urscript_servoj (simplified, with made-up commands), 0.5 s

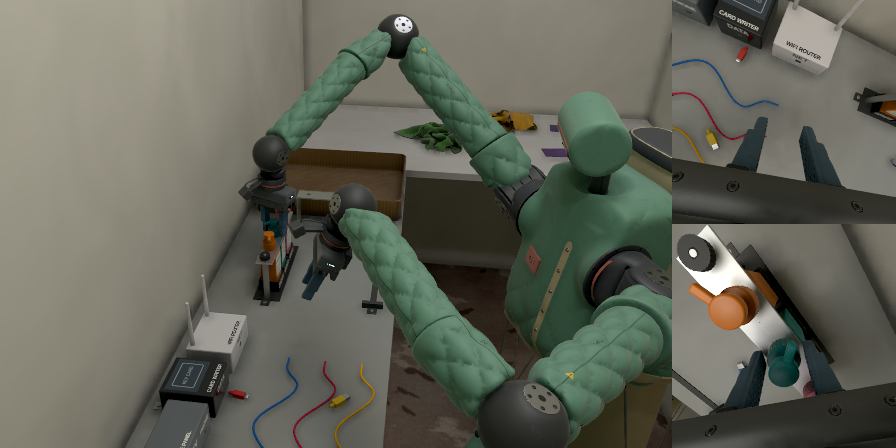R joints -31 138 24 110 126 -64 171, 715 -355 134, 0 0 -100, 69 -72 0, 42. L joints 102 36 -82 117 -96 87 -111, 706 12 205, 39 -16 -91, -23 -97 7, 37. Torso joints 478. Camera 916 1032 948, -22 -84 -50, -97 25 0
right: servoj([-0.5365, 2.4158, 0.4227, 1.9143, 2.1943, -1.1141, 2.9807])
right: rq_move(157)
left: servoj([1.7856, 0.6254, -1.4276, 2.0392, -1.6771, 1.5103, -1.9314])
left: rq_move(170)
set_torso([0.478])

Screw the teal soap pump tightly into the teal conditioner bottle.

right: servoj([-0.5182, 2.4161, 0.4291, 1.9062, 2.2084, -1.1381, 2.9722])
